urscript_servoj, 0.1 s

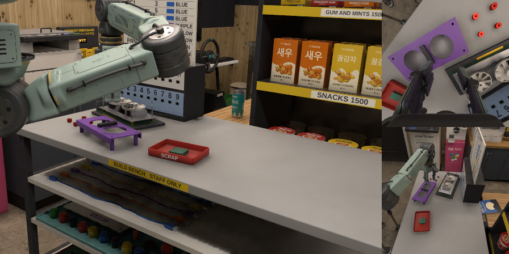R joints 39 108 -71 113 113 -99 -65, 611 156 126, 1 1 -100, 58 81 2, 50. Torso joints 618. Base. Camera -123 -876 400, 69 66 -29, 70 -72 4
servoj([0.6778, 1.8763, -1.2333, 1.9772, 1.9768, -1.7303, -1.1372])
rq_move(148)
set_torso([0.618])
set_base([0.000, 0.000, 0.0000])

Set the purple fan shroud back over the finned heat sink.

servoj([0.7628, 1.8027, -1.2079, 2.1321, 1.9630, -1.7376, -1.4497])
rq_move(182)
set_torso([0.619])
set_base([0.000, 0.000, -0.0001])
